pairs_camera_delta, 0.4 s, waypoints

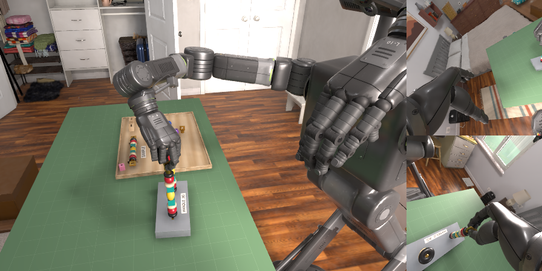R -87 70 734, 0 86 52, 65 39 -65, 0, tips 15 37 124, 24 51 125, 8 52 125, -10 41 58, -21 40 53. L 181 11 384, 1 86 51, 90 -22 36, 96, tips 15 12 123, 21 -106 124, 4 -106 125, -13 -107 122, -28 -104 102. Base. Camera 643, 0 -86 -51

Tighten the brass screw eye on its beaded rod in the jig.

R: position x=+0 y=+0 z=+0 rotation rx=+0.0 ry=+39.9 rz=+23.6 grip=-1 thumb thumb_x=+3 thumb_y=+22 thumb_z=-8 index index_x=-3 index_y=-11 index_z=-5 middle middle_x=-2 middle_y=-11 middle_z=-5 ring ring_x=-1 ring_y=+1 ring_z=-3 little little_x=+0 little_y=+1 little_z=-1 | L: position x=+0 y=+0 z=+1 | base forward=+0 left=+0 turn_left=+0.0
